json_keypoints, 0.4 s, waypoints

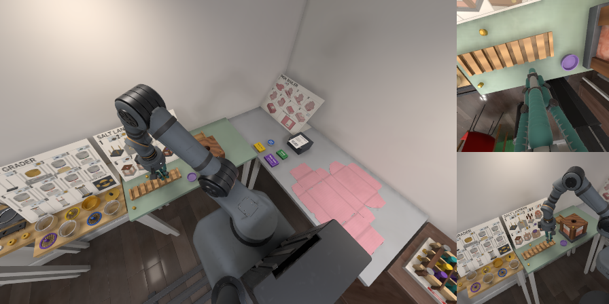R 502 226 106, 1 1 -100, 48 -88 -1, 14. Base. Camera 2 130 839, 50 -31 -81, -52 -85 0
{"arm": {"points": [500.9, 224.8, 225.6, 493.4, 241.4, 105.7, 510.0, 211.2, 105.4]}, "base": [0.0, 0.0, 0.000]}

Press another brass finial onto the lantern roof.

{"arm": {"points": [554.9, 88.6, 301.4, 548.6, 101.3, 181.5, 561.9, 77.0, 181.4]}}
